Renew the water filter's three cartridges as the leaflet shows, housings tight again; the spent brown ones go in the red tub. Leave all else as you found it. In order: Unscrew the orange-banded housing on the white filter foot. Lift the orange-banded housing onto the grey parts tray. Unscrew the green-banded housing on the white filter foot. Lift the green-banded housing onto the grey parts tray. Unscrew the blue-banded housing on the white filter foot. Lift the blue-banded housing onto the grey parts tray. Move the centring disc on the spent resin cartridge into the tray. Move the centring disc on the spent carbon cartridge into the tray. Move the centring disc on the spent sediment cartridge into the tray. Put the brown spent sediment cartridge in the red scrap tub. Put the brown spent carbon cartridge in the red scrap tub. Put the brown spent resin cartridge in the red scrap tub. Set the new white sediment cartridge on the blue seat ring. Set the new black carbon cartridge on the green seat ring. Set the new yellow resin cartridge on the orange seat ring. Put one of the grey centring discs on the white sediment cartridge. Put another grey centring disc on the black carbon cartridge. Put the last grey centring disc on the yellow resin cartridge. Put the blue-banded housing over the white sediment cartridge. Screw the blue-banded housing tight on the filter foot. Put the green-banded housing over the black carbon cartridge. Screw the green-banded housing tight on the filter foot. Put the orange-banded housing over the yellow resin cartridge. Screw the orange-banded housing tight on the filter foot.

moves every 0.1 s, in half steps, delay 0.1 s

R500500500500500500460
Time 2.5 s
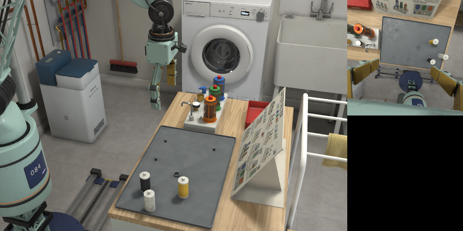C534 R488685558500600500471500404176e395528555

R503502503500500500460
R512502508500500500460
R527506520500510500460
R542510533500526500460
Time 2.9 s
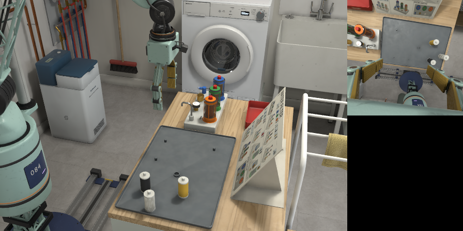C534 R489686559500600500471500404149e396528555

R557516545500546500460
R566518552500564500460
R571518555501574497461
R575518558501576497500
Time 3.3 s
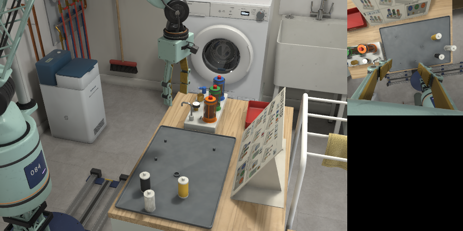C534 R501689568499600499438499421091e406533559

R575518558501578497500
R575520558501578497500
R572518557502578495500
R572516557502576495500
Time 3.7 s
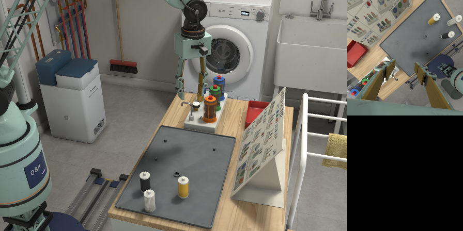C534 R516692580498600499406498466074e419542566

R574518556502578495500
R577520557501578497500
R573520558501578497500
R575518558500576496500
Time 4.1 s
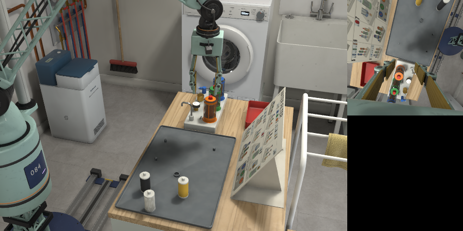C534 R531696592498600499402498522074e430551572

R571518555502576495500
R566516550502578495500
R556516541500568496500
R545510535500552496500
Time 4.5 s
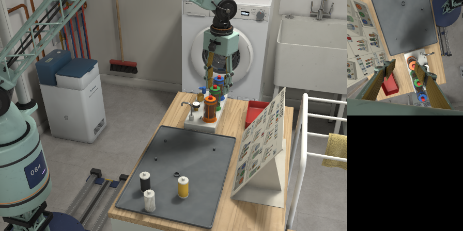C534 R545699603498600499429499570074e442562579

R533508526502532495500
R521504516
R509502507
hold
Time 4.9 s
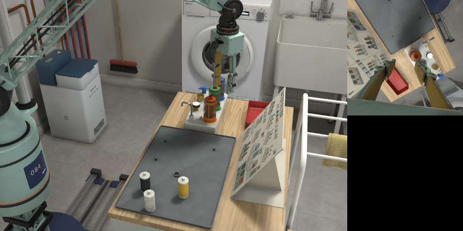C534 R551701608499600500444500583074e447568582

R500500500
hold
R502500499500500500500
R494502502
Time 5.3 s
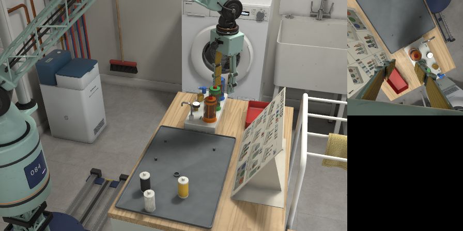C534 R551701608500600500444500583074e446568582

R485506506
R467514514
R451522522500496500500
R446530526500494500500
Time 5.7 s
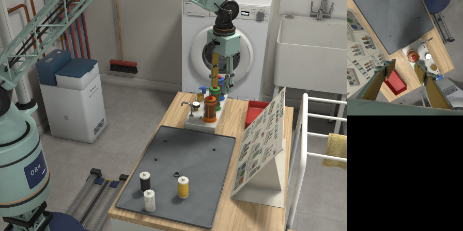C534 R547703610500600500444500583074e445567583

R453532522500494500500
R467530514
R484524508501498502500
R494514502
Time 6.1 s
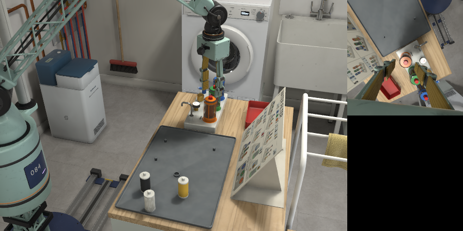C534 R538709614501600500441501581074e441563585

hold
R500502500
hold
hold
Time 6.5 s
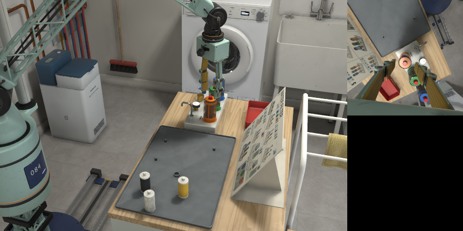C534 R538710614500600500441500580074e441564586

R500506500
R500514500
R500532500
R500546500
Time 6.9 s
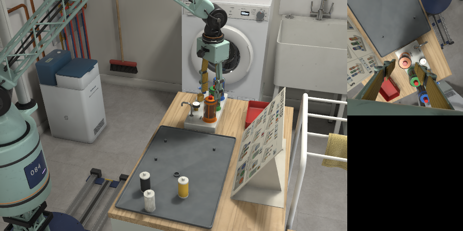C534 R538713614500600500441500580074e442564586

R500552500
R502546499
R499532498
R500520500
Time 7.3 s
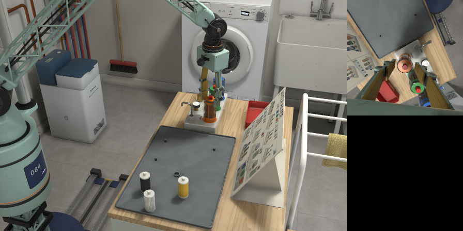C534 R538722614499600500441500580074e446569587

R500508500
R500504500
hold
R500500500500500500474
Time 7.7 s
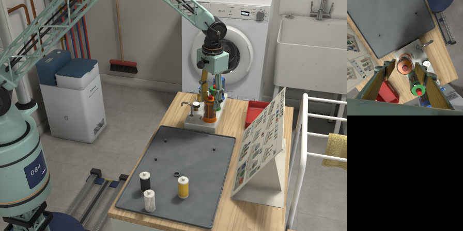C534 R538724614500600500441500580074e446570587

R500500500
hold
hold
hold
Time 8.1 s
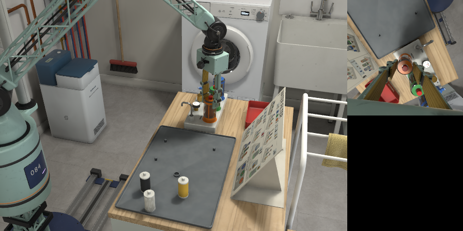C534 R538724614500600500441500580057e446570587

hold
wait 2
R500500500500482500500
R500500500500462500500
R500500500498438501500
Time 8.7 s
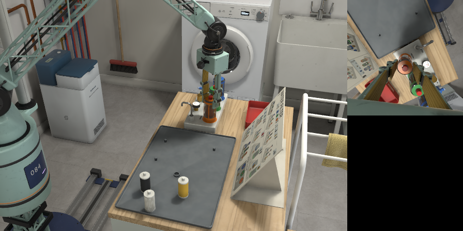C534 R538724614500600500438500578056e446570587

R500500500498422501500
R500500500500414500500
R500500500499414498500
R500500500499414498500
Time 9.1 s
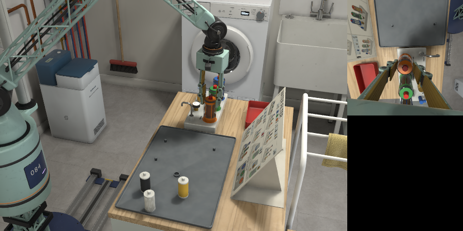C534 R538724614499600500407500538056e447570587

R500500500499414498500
R500500500499414498500
R500500500499414498500
R500500500499416498500
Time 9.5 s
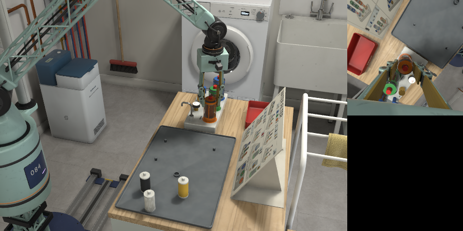C534 R538724614500600500403500477056e447570587

R500500500499416498500
R500500500499414498500
R500498500499414498500
R500500500500414500500
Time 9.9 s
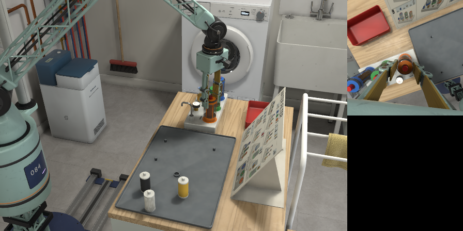C534 R538724614500600500434500425056e446570587

R500500500500414500500
R500500500502414499500
R500498500500414500500
R500500500500416500500
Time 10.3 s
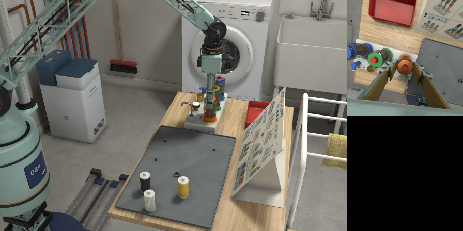C534 R538724614500600500491500400056e446570587

R500500500502416499500
R500500500500414500500
R500498500500414500500
R500500500500416500500
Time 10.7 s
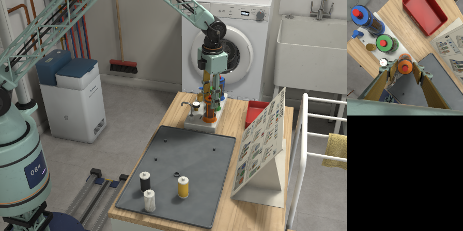C534 R538724614500600500550500414056e446570587

R500500500500416500500
R500500500500414500500
R500498500500414500500
R500500500500414500500
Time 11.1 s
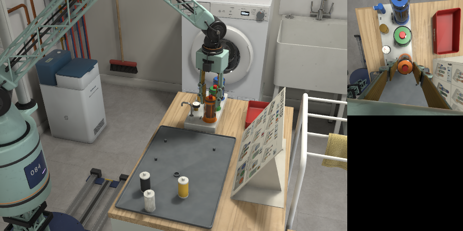C534 R538724614500600500591500458056e446570587

R500500500500414500500
R500500500500414500500
R500500500500414500500
R500500500500416500500
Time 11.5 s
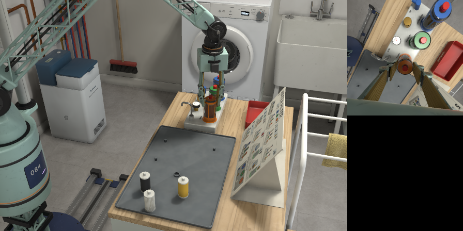C534 R538724614500600500598500520056e446570587

R500500500500416500500
R500500500500414500500
R500500500500414500500
R500500500500414500500
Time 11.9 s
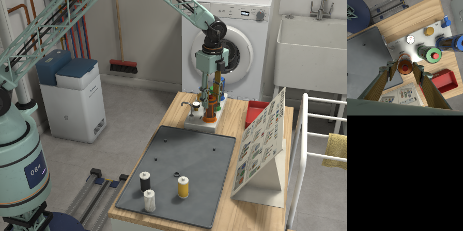C534 R538724614500600500569500573056e446570587

R500500500500418500500
R500500500500432500500
R500500500500450500500
R500500500500472500500
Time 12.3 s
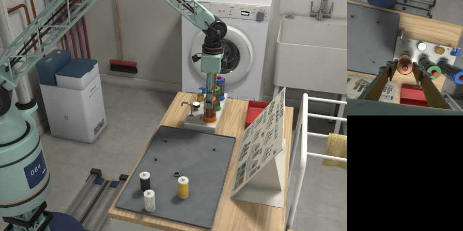C534 R538724614500600500518500598056e446570587

hold
hold
hold
R500500500500502500512
R500500500500506500500
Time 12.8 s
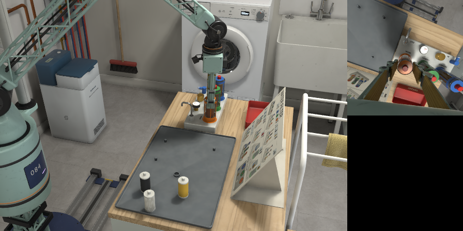C534 R538724614500600500506500600056e446570587

R500500500500520500500
R500500500500536500500
R500500500500558500500
R500500500500576500500
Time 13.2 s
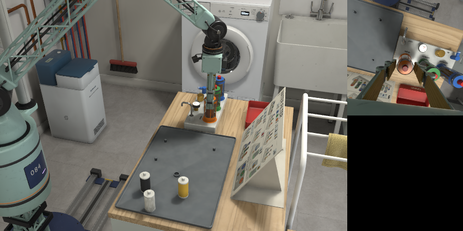C534 R538724614500600500519500598068e446570587

R500500500500584500500
R500500500500584500500
R500500500500584500500
R500498500500584500500
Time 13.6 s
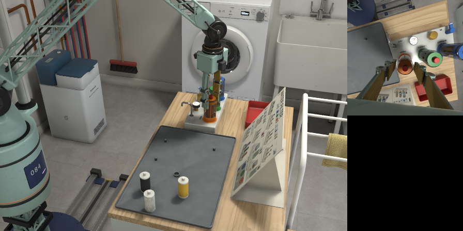C534 R538724614500600500569500572068e446570587

R500500500500584500500
R500500500500586500500
R500500500500586500500
R500500500500584500500
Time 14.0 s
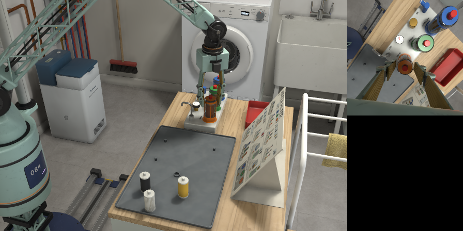C534 R538724614500600500598500519068e446570587

R500500500500584500500
R500500500500584500500
R500500500500584500500
R500500500500584500500
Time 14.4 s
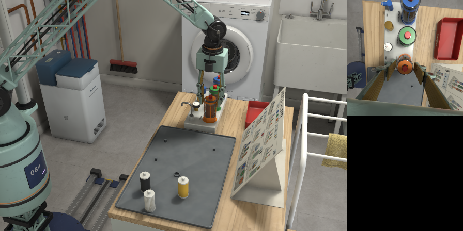C534 R538724614500600500591500459068e446570587

R500500500500584500500
R500500500500586500500
R500500500502584499500
R500500500502584499500
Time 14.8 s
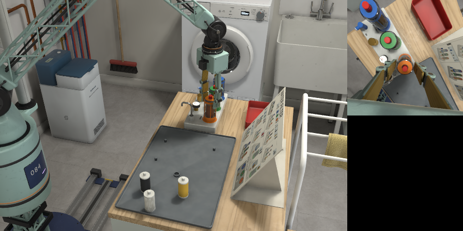C534 R538724614500600500550500414068e446569587

R500500500500584500500
R500500500500586500500
R500502500501586502500
R498498501500584500500
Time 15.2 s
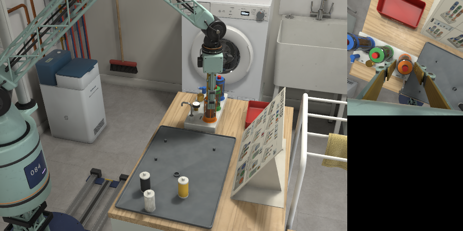C534 R538724614501600500491500400068e446569587

R500498500500584500500
R500500500500584500500
R502500499500584500500
R500502500500584500500
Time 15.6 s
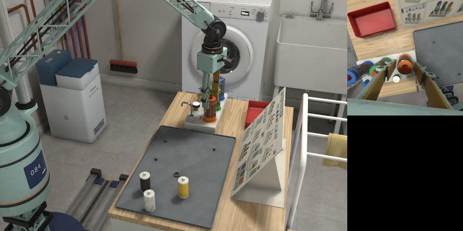C534 R538724614500600500436500424068e446569587

R498500501502584499500
R500500500502582499500
R500498500500568500500
R500500500500550500480
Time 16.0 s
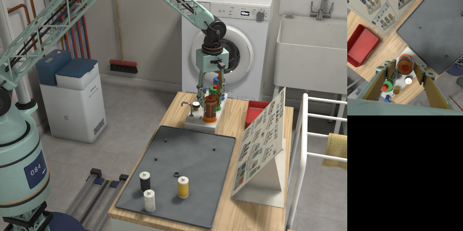C534 R538724614500600500403500474068e446569587

R500502500500528500500
R500500500500508500500
R500500500500484500500
R500500500500464500500
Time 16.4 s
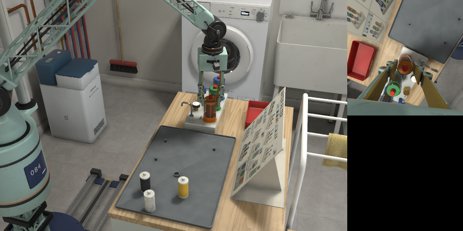C534 R538724614500600500400500498057e446569587

R500500500500440500500
R500500500500424500500
R500500500500416500500
R500500500500414500500
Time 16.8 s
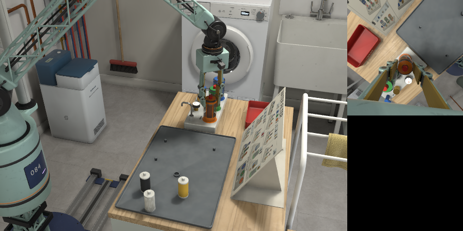C534 R538724614500600500408500460056e446569587

R500500500500414500500
R500500500500414500500
R500500500500414500500
R500500500500416500500
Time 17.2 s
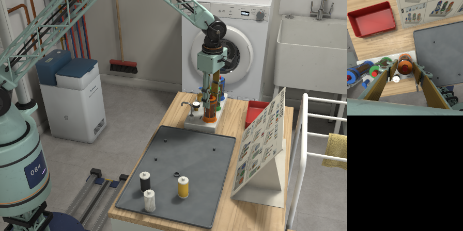C534 R538724614500600500448500414056e446569587

R500500500500416500500
R500500500499414498500
R500500500499414498500
R500500500500416500500
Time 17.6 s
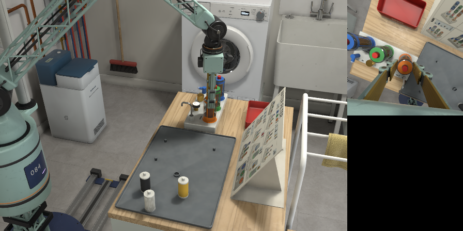C534 R538724614500600500508500400056e446569587

R500500500498416501500
R500500500498414501500
R500500500499414498500
R500500500499416498500
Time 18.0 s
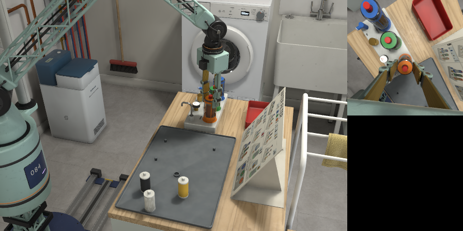C534 R538723614500600500564501423056e446570587

R500500500499416498500
R500500500499414498500
R500500500499414498500
R500500500499416498500
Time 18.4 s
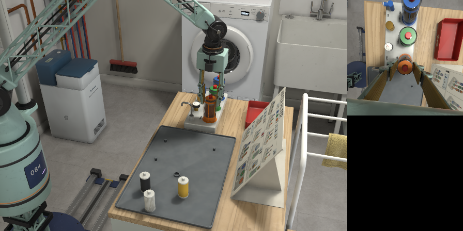C534 R538723614499600501597501474056e446570587

R500500500499416498500
R500500500499414498500
R500500500499414498500
R500500500499416498500
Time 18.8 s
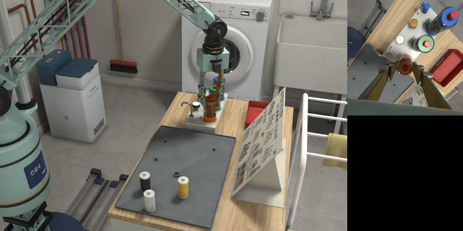C534 R538723614499600500594501535056e446570587

R500500500499416498500
R500500500502414499500
R502500499502414499500
R502500499502418499500
